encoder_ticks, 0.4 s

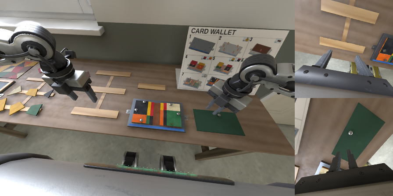R joints 70 66 -79 126 -100 89 -73, 347 -252 66, 0 0 -100, -75 -66 0, 21. L joints 109 75 -110 133 -87 86 56, 315 275 123, 0 1 -100, -3 -100 -1, 72. Torso joints 332. Base. Head 5 54. Camera 113 7 435, 59 6 -81, 10 -100 0
2846,2804,1154,3478,907,3060,1221,21,3292,2897,799,3561,1054,3031,2685,72,332,0,0,2048,2110,2662

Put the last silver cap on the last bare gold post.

2816,2899,1157,3426,907,3010,1081,21,3292,2896,799,3562,1053,3031,2685,72,332,0,0,2048,2109,2662
